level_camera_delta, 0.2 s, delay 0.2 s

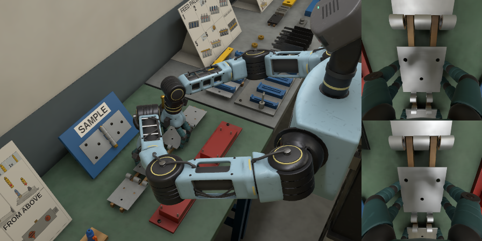R -25 960 993, 0 100 0, 87 0 -49, 73, tips 19 -44 131, 19 46 131, -19 45 131, -19 -44 131. L -98 963 864, 0 100 0, -87 0 49, 73, tips 19 44 131, 19 -45 131, -19 -45 131, -19 44 131. Base. Camera 980, 0 66 75, 100 0 0

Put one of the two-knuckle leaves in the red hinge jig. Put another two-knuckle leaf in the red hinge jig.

R513442494500531500485t500507500i500489500m500490500r500510500 L501457498500500500485t500493500i500510500m500511500r500489500 B500500500
